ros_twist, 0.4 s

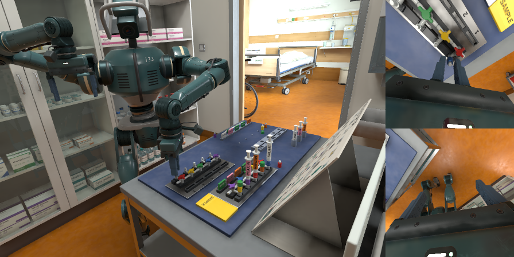R 361 -208 312, 0 0 -100, 0 -100 0, 110. L 545 77 69, 0 0 -100, 92 -38 0, 20. Base. Camera 1189 12 465, -91 19 -37, 23 97 -7

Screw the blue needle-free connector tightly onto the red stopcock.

right_twist: {linear: {x: 0.000, y: 0.000, z: 0.000}, angular: {x: 0.00, y: 0.00, z: 0.00}}
right_gripper: {position: 0.110}
left_twist: {linear: {x: 0.000, y: 0.000, z: 0.000}, angular: {x: 0.00, y: 0.00, z: 1.96}}
left_gripper: {position: 0.020}
cmd_vel: {linear: {x: 0.000, y: 0.000}, angular: {z: 0.000}}
